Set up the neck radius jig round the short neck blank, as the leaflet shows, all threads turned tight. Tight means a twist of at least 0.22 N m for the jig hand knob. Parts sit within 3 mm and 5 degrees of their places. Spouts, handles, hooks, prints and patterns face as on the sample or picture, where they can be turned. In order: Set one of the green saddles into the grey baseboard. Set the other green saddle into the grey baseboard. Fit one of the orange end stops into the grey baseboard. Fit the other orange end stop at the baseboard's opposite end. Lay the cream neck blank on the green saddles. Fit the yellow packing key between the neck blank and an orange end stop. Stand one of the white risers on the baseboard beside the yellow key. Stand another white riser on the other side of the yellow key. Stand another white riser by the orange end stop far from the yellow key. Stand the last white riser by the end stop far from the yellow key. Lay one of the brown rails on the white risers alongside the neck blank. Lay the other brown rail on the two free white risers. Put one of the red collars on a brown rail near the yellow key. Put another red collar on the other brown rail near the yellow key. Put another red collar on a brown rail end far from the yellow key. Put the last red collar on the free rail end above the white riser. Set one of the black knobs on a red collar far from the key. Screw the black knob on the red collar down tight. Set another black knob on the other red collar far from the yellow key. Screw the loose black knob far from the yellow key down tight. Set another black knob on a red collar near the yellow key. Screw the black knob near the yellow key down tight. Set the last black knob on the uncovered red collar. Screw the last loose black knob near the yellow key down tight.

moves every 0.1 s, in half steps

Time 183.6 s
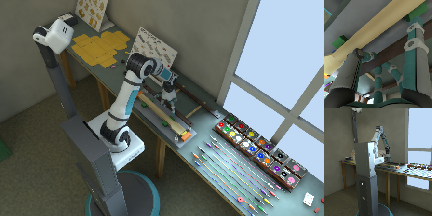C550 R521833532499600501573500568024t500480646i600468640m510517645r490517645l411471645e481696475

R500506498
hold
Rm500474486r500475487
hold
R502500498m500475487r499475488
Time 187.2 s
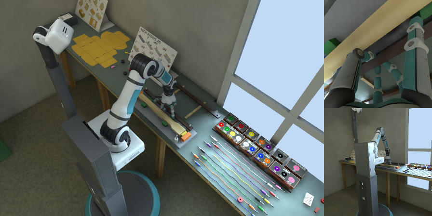C550 R521843532499600501573500568025t500479646i600468640m511516645r488516645l411471645e484700479

R499502496
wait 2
Rt500516492m503489496r497489496
Rt500501500m500499500r500499500
Rt500499500m501500500r499500500
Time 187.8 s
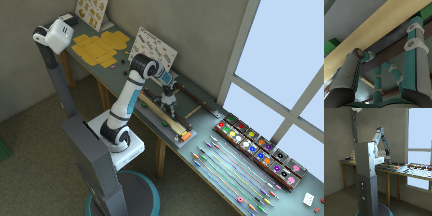C550 R521843532499600501573500568025t500478646i600468640m511516646r488516645l411471645e485700480

Rm501500500r499500500
Rt500499500m502500500r498500500
Rr498500500
Rt500495500i501500499m504503500r496503500l498500499
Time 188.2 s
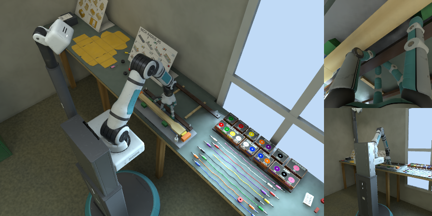C550 R521843532499600501573500568030t500476647i600468640m512519646r487519646l411471645e485700480

Rt500495499i506498495m505505500r495505500l488496493
Rm506506500r495506500l484495491
Ri509497493m503503501r498503501l483494489
R500488498i508497493l486496490
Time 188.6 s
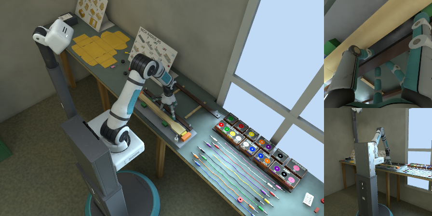C550 R521843532499600501573500568042t500471646i607465634m517524646r482524646l395466636e485700480

R500468498i507498494l491497492
R502444498m499499500l494498495
R504420497500498500500i504499496l497499497
R522418510500492500500i503499497
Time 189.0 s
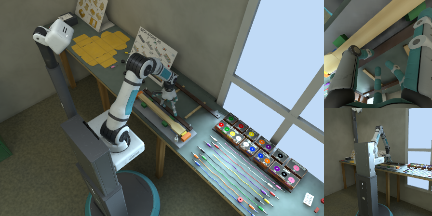C550 R521832532500600501573500569041t500471646i611464631m517523647r483523646l387463629e481695474

R552436529500484500500
R577462543498476500500l498499498
R588482549498472500500
R592492550500470498500
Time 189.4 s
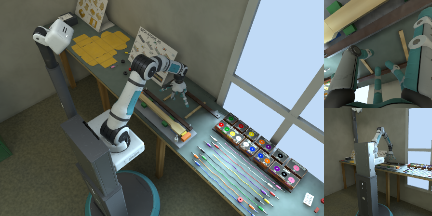C550 R539822543499600500558501582041t500471646i611464631m517523647r483523646l388463630e486699476

R590496549502466498500l499500499
R590498549502466500500
R590498549500468500500
R588498549500472498500
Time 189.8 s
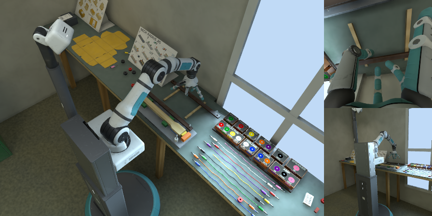C550 R560822554499600499535501594041t500471646i611464631m517523647r483523646l388463629e497713484

R584498548502478498500
R572498538502484498500
R554496527502492498500
R530496517
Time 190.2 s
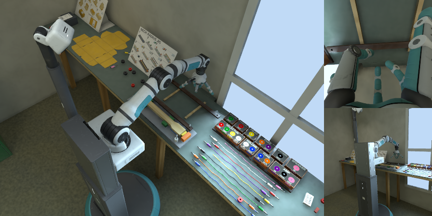C550 R574822562500600499526501597041t500471646i611464631m517523647r483523646l387463629e506730490

R511496506
hold
hold
hold
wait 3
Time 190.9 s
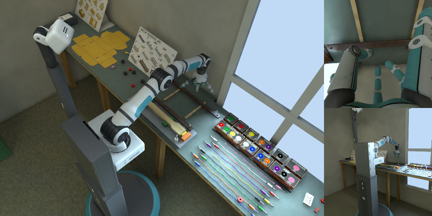C550 R575822562500600500526500597041t500471646i611464631m517523647r483523646l387463629e506733491

R496516499500516500500
R492534503500536500500
R493544505502550500500
R494546503502556500500
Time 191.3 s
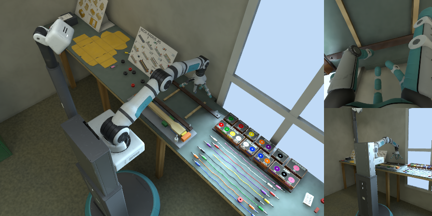C550 R574828564500600500548500588041t500471646i611464631m517523647r483523646l387463629e507735492

R496554501500552500500
R496564501500542500500
R498566498500524500500
R499560496502508500500
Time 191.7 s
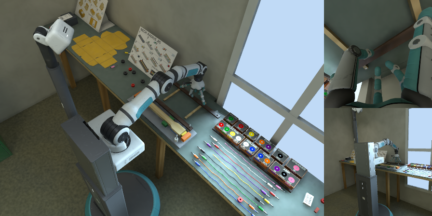C550 R573842564500600499573500569041t500471646i611464631m517523647r483523646l387463629e508743494

R499546496
R499532496
R500514498
hold
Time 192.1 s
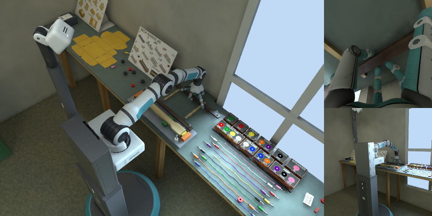C550 R573850564500600500573500568041t500471646i611464631m517523647r483523646l387463629e509747495

hold
R499498496
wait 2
Rt500502501m498497500r502498500
Rt500504501m497496500r503496500
Rm497496500
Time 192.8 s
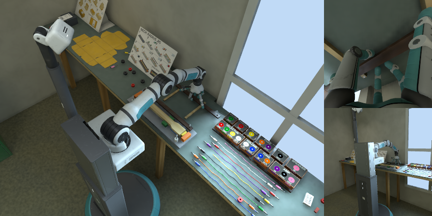C550 R573850564500600500573500569036t500474647i611464631m515520647r485521647l387463629e509747495

Rt500506500m497496500r503496500
Rt500506500m497496500r503496500
Rt500506500m496495500r503496500
Rt500501499m500500499r502498500
Rt500513493i500499500m493490494r506491495l502501502
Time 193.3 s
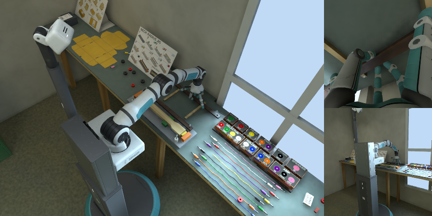C550 R573850564500600500573500569029t500477648i611464631m513518648r487518647l387463629e509747495

Rt500524484i497500502m487481486r512483487l505502505
Rt500532477i494501505m483475481r516477481l506502505
Rt500531478i493502506m485476482r514477483l506502505
Ri494502505m488476483r511478485l506502505
